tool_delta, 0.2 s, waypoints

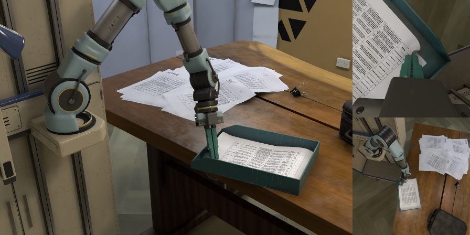R 91 745 1223, 11 90 -43, -97 0 -24, 2. Camera 1520, -2 44 90, 100 4 0

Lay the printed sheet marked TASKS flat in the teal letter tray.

R499503503500500500503
